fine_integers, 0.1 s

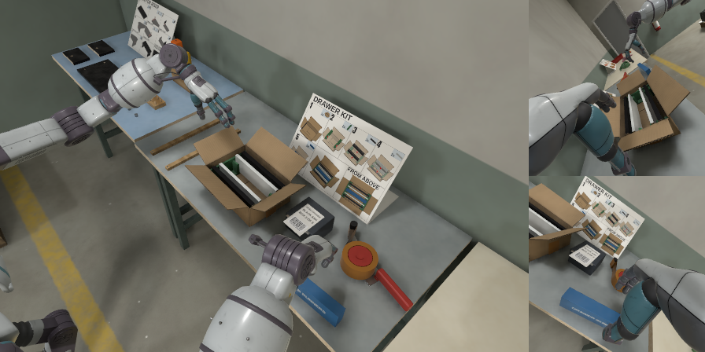R 758 -495 158, 1 2 -100, 100 10 1, 84, tips 21 5 153, 30 110 155, 6 110 155. L 892 136 225, 16 -23 -96, -18 95 -25, 119, tips 21 14 152, 30 -130 153, 6 -130 154. Base. Camera 361 -809 1009, 44 55 -71, 78 -63 0
75783,-49512,15801,-21066,-23175,-320,8416,2139,543,15332,3007,11010,15456,592,10988,15462,89222,13640,22459,-2978,29698,-3655,11900,2114,1408,15170,2999,-12959,15340,558,-12980,15445,0,0,0

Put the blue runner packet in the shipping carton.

76382,-49248,12601,-20866,-23360,-182,7015,2139,1343,15332,3007,10110,15456,592,10188,15462,89237,13613,22415,-2979,29702,-3652,11900,2127,1331,15196,2995,-12923,15335,561,-12965,15441,6,-1,1
